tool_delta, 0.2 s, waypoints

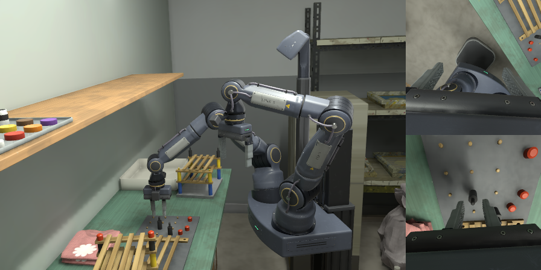R -216 713 1531, 0 100 0, 100 0 -10, 33. L 89 383 1211, 0 100 0, -62 0 79, 110. Base. Camera 793, -1 24 97, 100 4 0

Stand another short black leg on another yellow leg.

R500499526 L500500500 B500500500
